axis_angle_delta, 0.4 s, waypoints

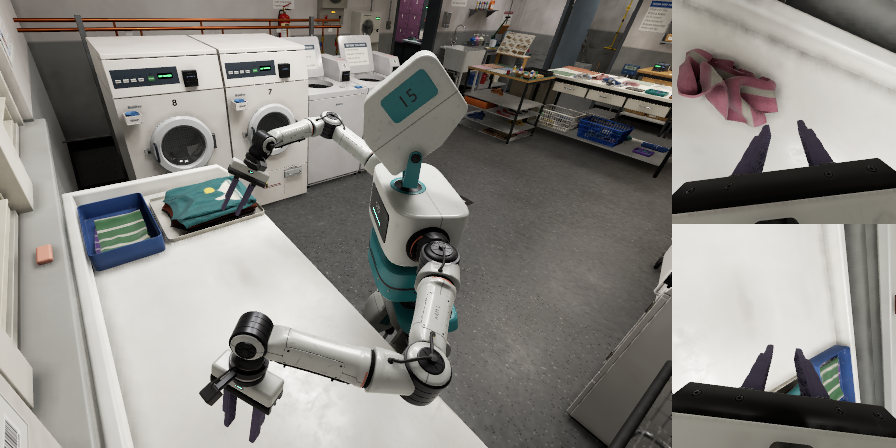R 607 -203 1061, 47 27 -84, 86 6 50, 39. L 512 488 980, 14 8 -99, 84 -53 8, 50. Base. Camera 409 855 1731, -13 -81 -57, -99 12 6

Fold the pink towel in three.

left position: 0.6 2.1 -1.5; rotation: -0.19 0.01 0.98 14.2
